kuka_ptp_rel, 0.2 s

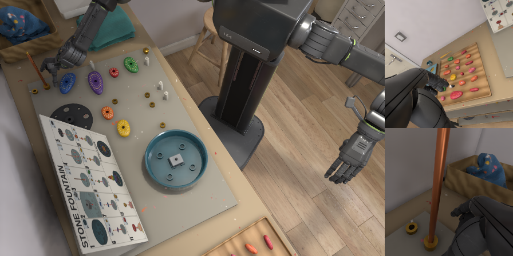R joints 61 68 -86 73 35 -62 142, 536 -606 61, 48 -11 -87, -22 -98 0, 61, tips 13 -10 103, 13 89 104, 4 37 64, -9 34 55, -18 33 50. L joints -59 75 85 126 85 -81 21, 379 423 325, 0 0 -100, -100 0 0, 81, tips 13 10 103, 18 -89 104, 3 -90 105, -11 -90 102, -24 -88 86. Torso joints 741. Base. Camera 884 227 1068, -43 -21 -88, -55 83 7

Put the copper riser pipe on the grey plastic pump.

R: PTP_REL {A1 -0.12, A2 -0.33, A3 -0.02, A4 -0.51, A5 -0.04, A6 0.24, A7 0.02}
R: GRIP(55.2)
R: SET_thumb({thumb_x 0.0, thumb_y 5.1, thumb_z 0.8})
R: SET_index({index_x -0.8, index_y -5.3, index_z 0.8})
